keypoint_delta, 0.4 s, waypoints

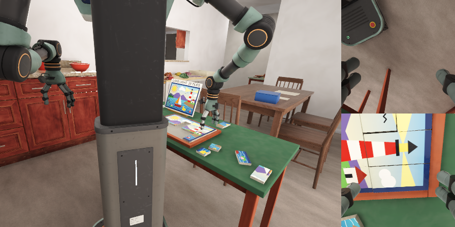R 233 363 924, -1 100 0, 72 0 69, 103, tips 0 -61 145, 12 59 146, -12 59 146. L -505 237 788, 0 100 0, -99 0 13, 103, tips 0 61 145, 12 -59 147, -12 -59 147. Base. Camera 422, 2 32 95, 100 -5 0

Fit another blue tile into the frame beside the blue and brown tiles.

R544495545500500558499499444t500514500i500483500m500481500 L500500500495500500504500499t500500500i500500500m500500500 B500500500
